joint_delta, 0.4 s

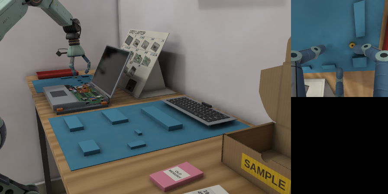R joints -43 40 74 -16 63 3, 434 377 35, 4 -13 -99, 67 74 -7, 65, tips 0 -41 144, 35 20 143, -35 20 143. Torso joints 210. Base. Camera 99 -1183 345, 41 87 -28, 90 -43 -2

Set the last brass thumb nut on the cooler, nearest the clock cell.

R502501495528493537468t500513488i485491489m513492490 B500500500
